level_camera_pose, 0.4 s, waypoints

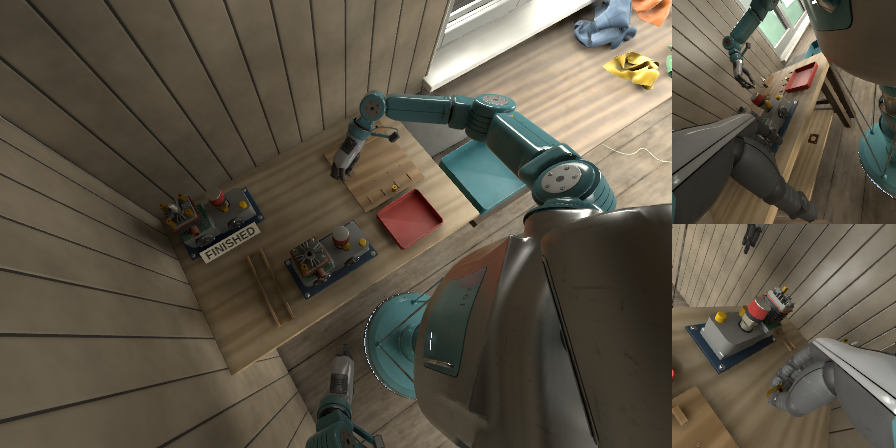R 2 837 470, -7 100 -5, -70 -8 -71, 6, tips 15 34 124, 24 54 125, 6 56 126. L -4 819 -69, 0 100 0, -5 0 -100, 64, tips 15 7 124, 15 -100 125, 7 -44 75. Base. Camera 993, -3 94 35, 100 3 0
R500709368493600495430492429006t500500500i500500500m500500500 L499705233500600500495500400064t500500500i500500500m500500500 B500500500

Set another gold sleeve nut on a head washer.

R490694341496600492463491408000t500511497i499497499m500493497 L499705233500600500495500400065i500499500
